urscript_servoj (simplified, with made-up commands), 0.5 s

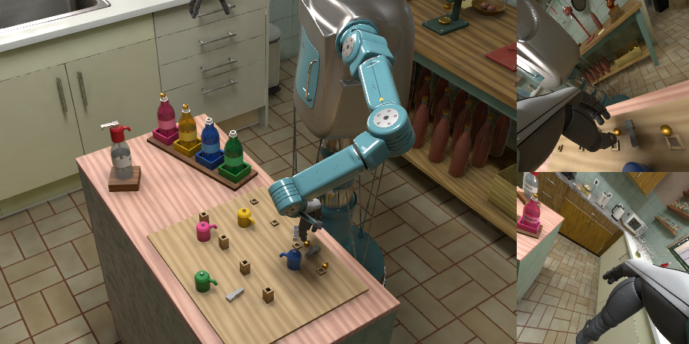R joints 27 122 -38 132 81 -30 39, 357 -426 1124, 0 0 -100, 100 0 0, 96, tips 15 -12 123, 21 106 124, 4 106 125. L joints 25 85 -47 84 114 -91 -138, 250 508 944, 0 0 -100, 64 77 0, 27, tips 15 -26 125, 24 -68 125, 6 -68 125. Torso joints 397. Base. Camera 609 1622 2098, -16 -76 -63, -98 20 0
right: servoj([0.4632, 2.1332, -0.6628, 2.2995, 1.4123, -0.5248, 0.6876])
right: rq_move(0)
right: set_thumb([0.015, -0.012, 0.123])
right: set_index([0.021, 0.106, 0.124])
right: set_middle([0.004, 0.106, 0.125])
left: servoj([0.4435, 1.4857, -0.8210, 1.4723, 1.9878, -1.5892, -2.4084])
left: rq_move(184)
left: set_thumb([0.015, -0.026, 0.125])
left: set_index([0.024, -0.068, 0.125])
left: set_middle([0.006, -0.068, 0.125])
set_torso([0.397])
set_base([0.000, 0.000, 0.0000])

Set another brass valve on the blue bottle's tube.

left: servoj([0.4270, 1.4102, -0.8356, 1.4045, 1.9390, -1.5598, -2.4345])
left: rq_move(206)
left: set_thumb([0.015, -0.032, 0.125])
left: set_index([0.024, -0.064, 0.125])
left: set_middle([0.006, -0.064, 0.125])
set_base([0.000, 0.000, -0.0001])
